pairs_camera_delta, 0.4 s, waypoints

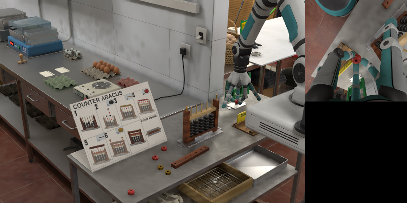R 401 -5 1939, 1 91 41, -42 -37 83, 22, tips 0 -18 146, 100 -33 140, 11 16 146, -12 16 146, -100 -33 140. Base. Camera 987, 0 -91 -41

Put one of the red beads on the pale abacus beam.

position x=-84 y=-47 z=+5 rotation rx=-0.2 ry=-9.6 rz=-4.1 grip=-14 thumb thumb_x=+0 thumb_y=+7 thumb_z=-4 index index_x=+1 index_y=+0 index_z=-1 middle middle_x=-5 middle_y=-6 middle_z=-3 ring ring_x=+4 ring_y=-6 ring_z=-3 little little_x=-1 little_y=+0 little_z=-1 | base forward=+0 left=+0 turn_left=+0.0
